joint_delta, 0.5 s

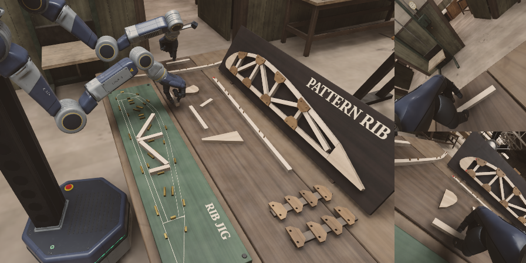R joints -15 29 -10 83 1 -74 7, 555 -10 30, 0 0 -100, 95 32 0, 2, tips 15 33 124, 16 57 125, 6 43 70, -10 40 62, -21 40 56. L joints 0 49 10 54 -45 -103 87, 568 364 45, 0 0 -100, 24 -97 0, 16, tips 15 -25 124, 15 -69 126, 6 -44 74, -10 -40 66, -21 -39 59. Torso joints 624. Base. Camera 532 -1007 659, 8 78 -62, 99 -12 -2

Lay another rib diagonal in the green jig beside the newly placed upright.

R440497500622332318748498t502516495i503484493m500500495r500500495l500500497 L500500500500500500500501t500500500i500500500m500500499r500500500l501500500 B500500500
